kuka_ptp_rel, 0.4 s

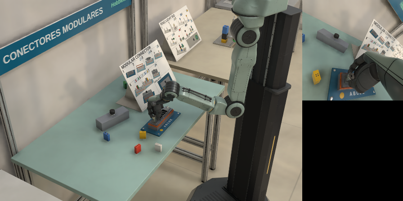R joints 29 -4 121 -34 -98 55, 379 -285 83, 0 0 -100, -9 -100 0, 9, tips 14 41 147, 32 73 150, 7 66 147, -13 51 68. Torso joints 732. Base. Camera 1388 1145 1335, -47 -69 -55, -82 57 -1

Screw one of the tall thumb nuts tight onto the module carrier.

PTP_REL {A1 -1.62, A2 2.62, A3 -2.81, A4 -3.63, A5 -5.77, A6 8.42}
GRIP(0.1)
SET_thumb({thumb_x 2.6, thumb_y -0.1, thumb_z -0.4})
SET_index({index_x -0.8, index_y -1.4, index_z -0.8})
SET_middle({middle_x 0.3, middle_y 2.0, middle_z 0.8})
